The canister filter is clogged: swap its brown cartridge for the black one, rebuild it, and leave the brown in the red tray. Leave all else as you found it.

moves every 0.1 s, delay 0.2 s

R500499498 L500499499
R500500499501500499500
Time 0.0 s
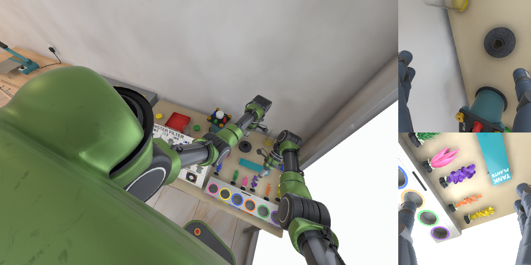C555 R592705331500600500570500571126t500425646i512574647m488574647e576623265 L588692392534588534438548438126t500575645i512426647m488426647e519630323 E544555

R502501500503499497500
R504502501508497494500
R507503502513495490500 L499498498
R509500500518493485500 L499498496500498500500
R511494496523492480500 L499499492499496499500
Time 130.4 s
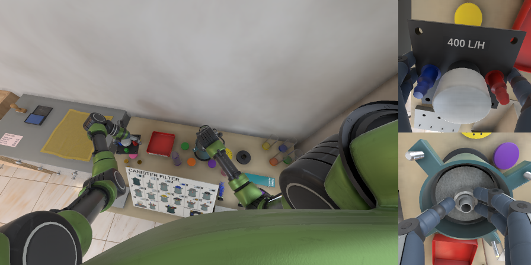C563 R516711341500600500506500400024t500479646i512519648m488520647e562651249 L406715346500600500600500497113t500564646i512434647m488434647e428641272 E486563

hold
Rt500510497i500491498m500492498
R500494499i500491497
R500486499m500492498
R501472499
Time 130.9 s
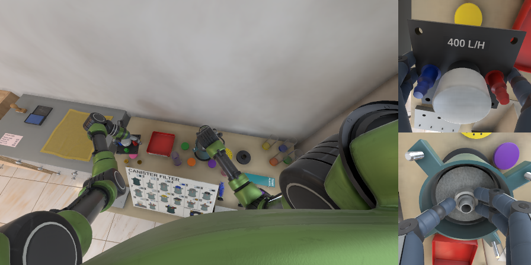C563 R516711341500600500506500400023t500480645i512520647m488520646e562651249 L406715346500600500600500497113t500564646i512434647m488434647e428640272 E486563

R501459499
R501451499
R499450501
R494459508
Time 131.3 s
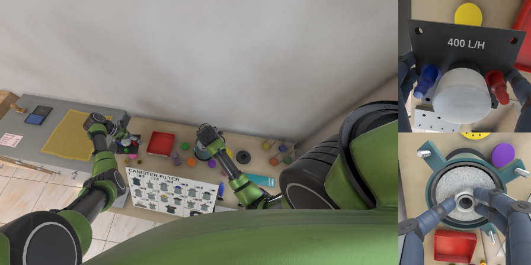C563 R516703341500600500506500400023t500480645i512519646m488520646e562651249 L406715346500600500600500497113t500564646i512434647m488434647e428641272 E486563

R488471517
R479484529
R471492541
R464498550
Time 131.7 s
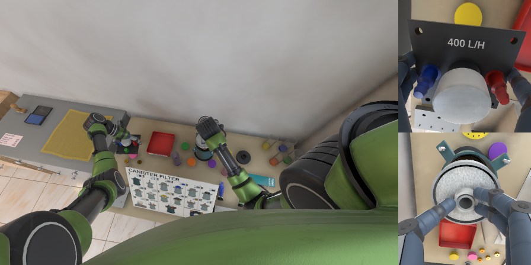C563 R513690344500600500506500400023t500480645i512519646m488520646e558652255 L406715346500600500600500497113t500564646i512434647m488434647e428641272 E486563

R461502554
R463510551
R467521546
R476537534
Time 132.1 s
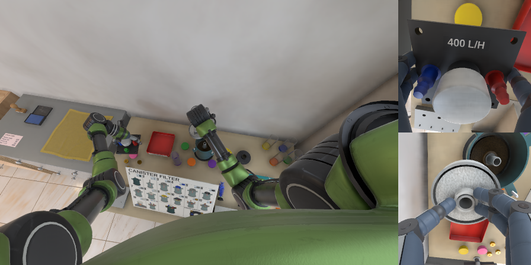C563 R504690357500600500506500400023t500480645i512519646m488520646e550651268 L406715346500600500600500497113t500564646i512434647m488434647e428640272 E486563

R483551523
R492562511
R497567504
R500567500
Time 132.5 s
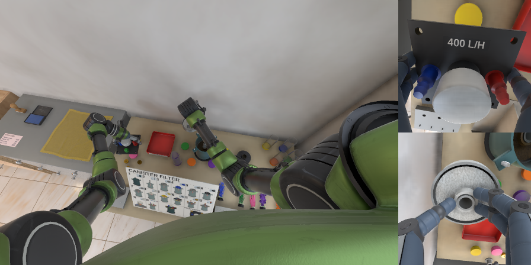C563 R495702371500600500506500400023t500480645i512519646m488520646e542648281 L406715345500600500600500497113t500564646i512434647m488434647e428641271 E486563

R501563498
R501554498
R501544498
R501531498
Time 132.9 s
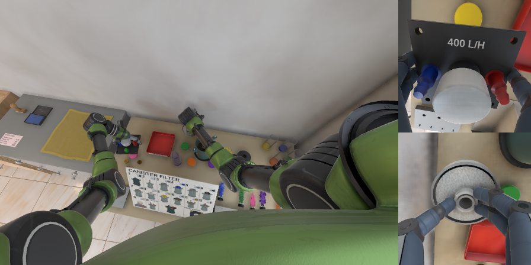C563 R494723372500600500506500400023t500480645i512519646m488520646e540647283 L406715346500600500600500497113t500564646i512434647m488434647e428641271 E486563

R501520498
R501511498
hold
hold
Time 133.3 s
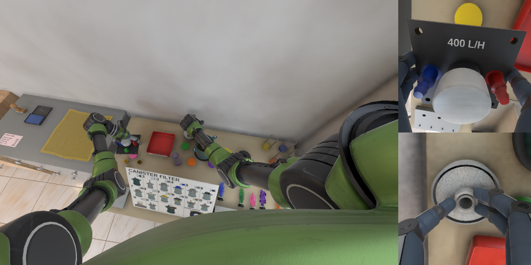C563 R494733371500600500506500400023t500480645i512519646m488520646e539646285 L406715345500600500600500497113t500564646i512434647m488434647e428641271 E486563

hold
hold
R502501499t500505499i500496499m500496499
Rt500499500i500499500m500499500
R502500499t500498500i500501500m500501500
